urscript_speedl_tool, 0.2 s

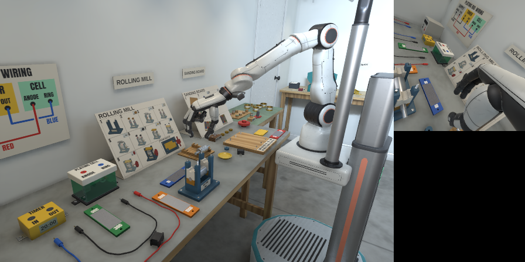R 11 355 969, -18 98 -2, -98 -18 -4, 47, tips 21 32 177, 34 100 178, 9 101 178, -14 57 94, -30 56 84. Base. Camera 527, 0 33 94, 100 0 0

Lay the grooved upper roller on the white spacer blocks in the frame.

speedl(in_tool([-0.125, -0.028, 0.035, -0.07, -0.09, 0.60]), a=5)
rq_move(167)
set_thumb([0.000, 0.000, 0.000])
set_index([0.000, 0.000, 0.000])
set_middle([0.000, 0.000, 0.000])
set_ring([0.000, 0.000, 0.000])
set_little([0.000, 0.000, 0.000])
set_base([0.000, 0.000, 0.00])
